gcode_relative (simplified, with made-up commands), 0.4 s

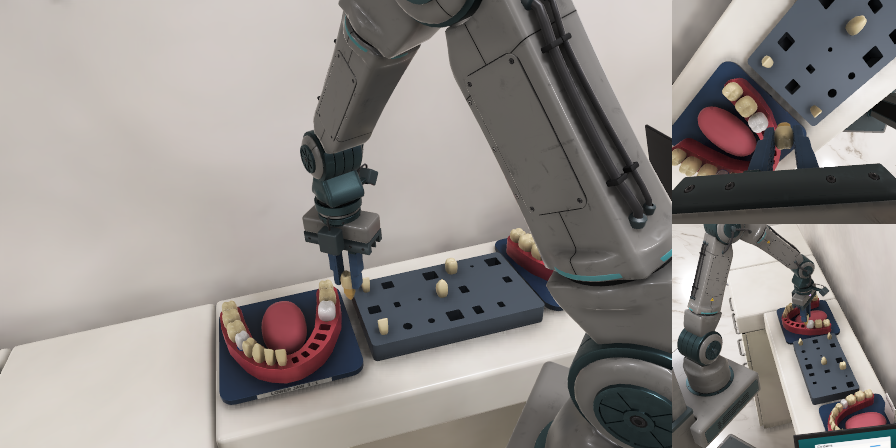R 479 -123 134, 0 -1 -100, -99 -12 0, 21. Base. Camera 78 379 627, 54 -66 -52, -81 -58 -11

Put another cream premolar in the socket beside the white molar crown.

G91 G1 X27.3 Y35.0 Z-2.4 A0.1 B0.0 C13.5 S0.3
